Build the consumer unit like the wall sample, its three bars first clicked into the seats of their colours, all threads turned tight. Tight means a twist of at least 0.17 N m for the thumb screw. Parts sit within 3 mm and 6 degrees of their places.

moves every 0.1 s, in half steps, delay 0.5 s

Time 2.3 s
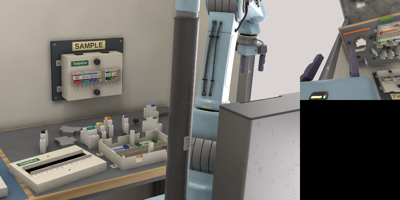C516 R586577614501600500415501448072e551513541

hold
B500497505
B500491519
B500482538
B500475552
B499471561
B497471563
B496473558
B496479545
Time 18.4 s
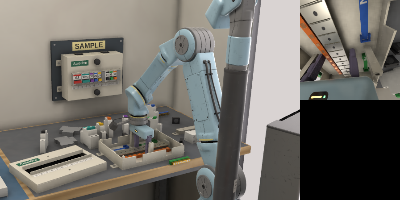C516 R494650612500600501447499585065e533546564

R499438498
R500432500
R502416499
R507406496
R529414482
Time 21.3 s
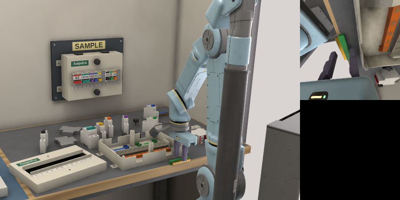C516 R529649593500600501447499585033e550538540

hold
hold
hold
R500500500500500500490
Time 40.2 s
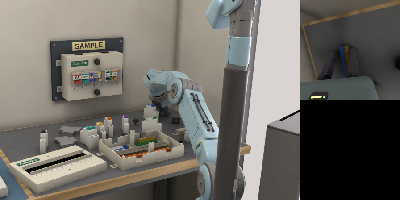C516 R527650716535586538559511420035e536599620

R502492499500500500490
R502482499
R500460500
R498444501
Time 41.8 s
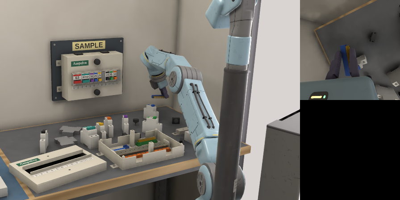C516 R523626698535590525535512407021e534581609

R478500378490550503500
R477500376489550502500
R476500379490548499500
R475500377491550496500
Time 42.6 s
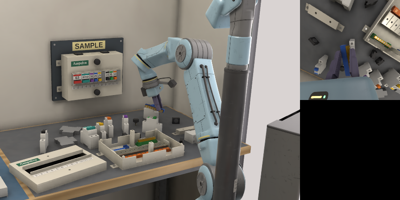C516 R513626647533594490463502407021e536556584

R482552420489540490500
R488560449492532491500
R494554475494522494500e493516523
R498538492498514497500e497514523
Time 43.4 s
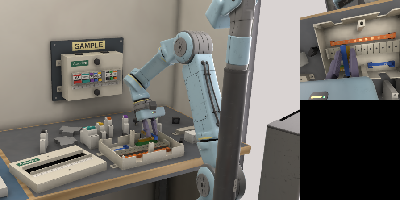C516 R505640608527587459416500445021e534551574

R501508502504496495500
R503516501507492491500
R502518499505494492500
R501514502
hold
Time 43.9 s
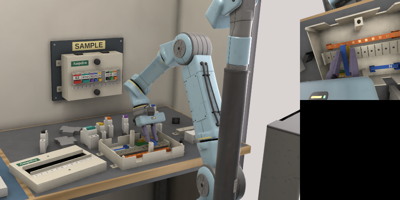C516 R505642608526587458415500447021e533552576

hold
hold
R499500498500500500510
R498500497500500500507
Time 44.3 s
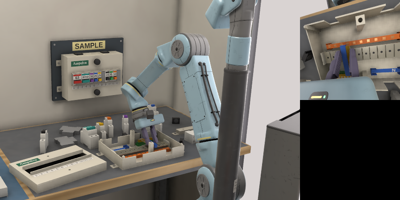C516 R506645608531587462417506444021e532552576

hold
hold
hold
hold
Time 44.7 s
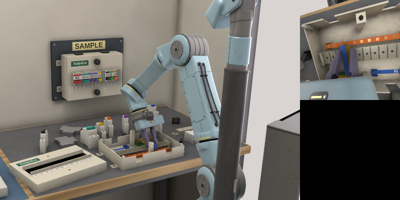C516 R506646608532587462417506444022e531553577

hold
R500484500
R498468501502500499500
R498470504511498491500
R497484507522494482500
R491494508533490473500
R486500511541488468500
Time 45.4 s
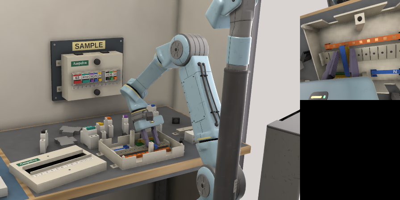C516 R505646607532587462417506444028e531553576

R480506514548486467500
R482508516552486466500
R480510517553484468500
R480510514552484471500
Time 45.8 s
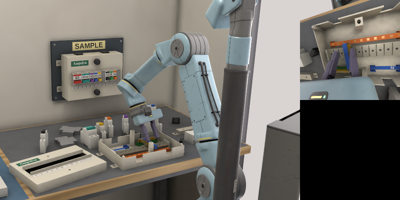C516 R505640609540587473420520444028e529551571

R484512512549484473500
R488514512545484478500
R492516510535488484500
R496514505523492488500
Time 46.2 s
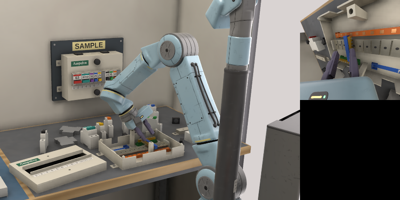C516 R501641612563577509435558451028e518552566

R499510503512496493500
hold
hold
hold
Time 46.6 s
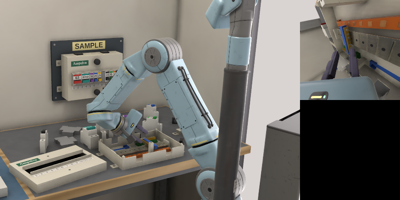C516 R497644614572556540453583469028e507557563

R509506507498498501500
R517514513
R520514514500498500500
R515510510
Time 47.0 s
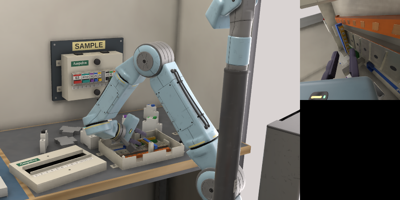C516 R497645615574549546458587474028e504558563

R510500505
R507492503500500500488
R505486501
R504486502
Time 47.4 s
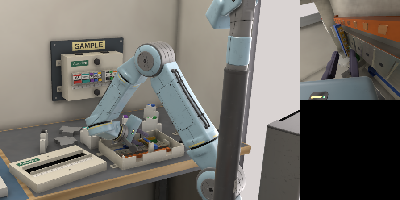C516 R500648617573550547458587473028e505558564

R502492503
hold
hold
R500500500500500500484
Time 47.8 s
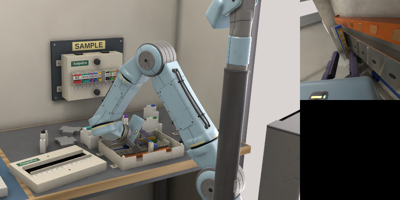C516 R502646618573550547458587473021e506557564

hold
hold
hold
hold
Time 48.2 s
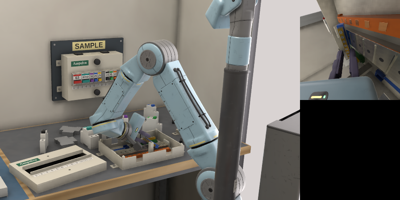C516 R502645618573550547458587473016e507557564

hold
hold
hold
R500492500
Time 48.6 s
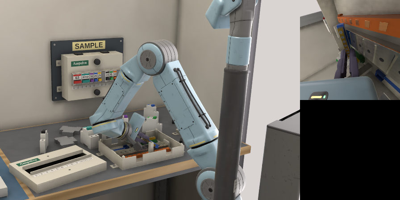C516 R502645618573550547458587473007e507557564

R499482498
R499466498502502503500e523482491
R500454500502504508500
R498456501506510517500
R495466499510518529500
R492466498513526541500
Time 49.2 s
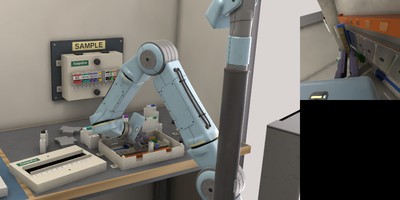C516 R502644618573550547458587473007e508556563

R489460497514532550500
R486458497513536553500
R482458497512540551500
R475458497509544550500
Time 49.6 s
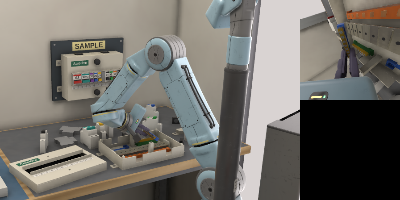C516 R502636618571554546451584477007e513552561

R469464495507544547500
R460474496504546545500
R453484496501550544500
R449500496498552543500
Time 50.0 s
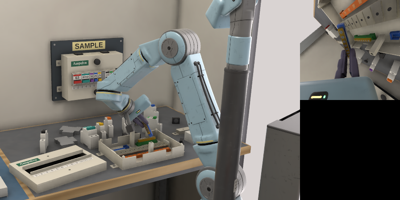C516 R499627617556575536419559504007e526545555

R450516495496552540500
R460530496492552537500
R470540497489552537500
R482540497488548531500
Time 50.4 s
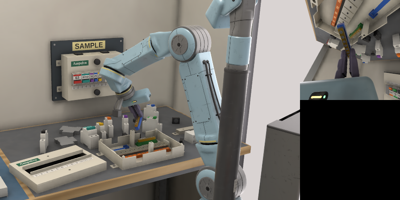C516 R491620616537590524411527536007e529544554

R489540497488540523500
R496552498492524514500
R500566500496512509500
R500564500
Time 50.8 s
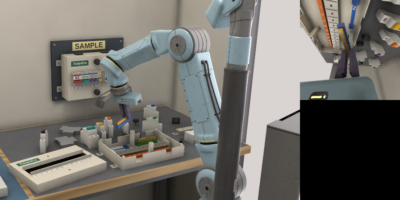C516 R482623616518598512424506565007e529545557

R500548500
R502526499
hold
R502500499
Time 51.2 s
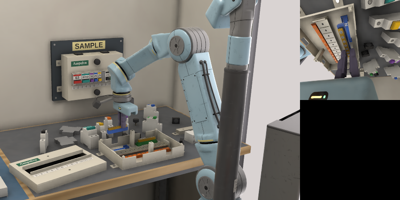C516 R479635615501600502446499584007e528547562

hold
R500502500
R500508500498500497500
R500518500495500496500
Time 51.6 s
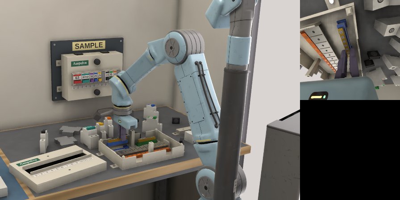C516 R480643615500600501447499585007e526548564

R500518500
R500516500
R500516500e500506512
R500518500
R500520500
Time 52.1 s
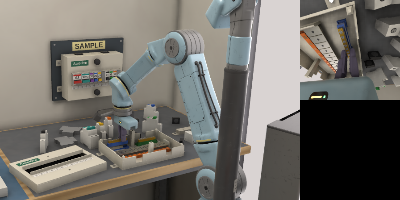C516 R480645615501600500447500585007e525549565

R498526501
R498526501
R498524501
R498512501
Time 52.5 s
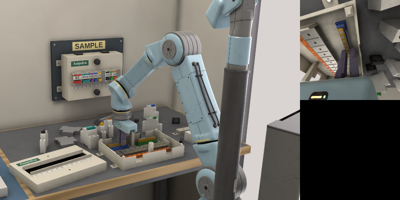C516 R480648615502600499447501585007e525550567

R498502501
R498496501
R498492501
hold
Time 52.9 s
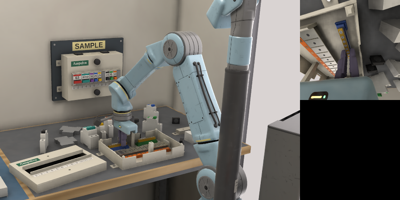C516 R480648615501600500447501585007e524550567

hold
hold
R497492502500500500510
R495492503500500500507
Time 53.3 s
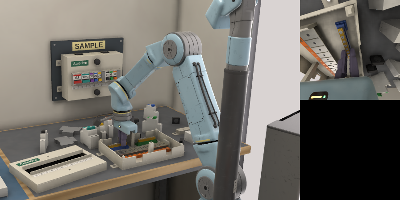C516 R480648615502600500447501585007e525550567

hold
hold
hold
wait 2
R501486502
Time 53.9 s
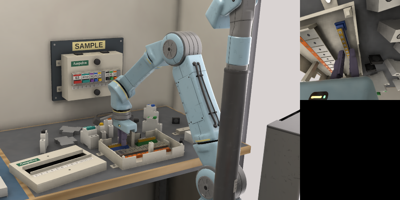C516 R479647616502600500447501585014e524550567

R500470500500500500511
R500452500
R503444501500498500500
R524444504500490500500
R546454510500480500500
R566474516500472500500
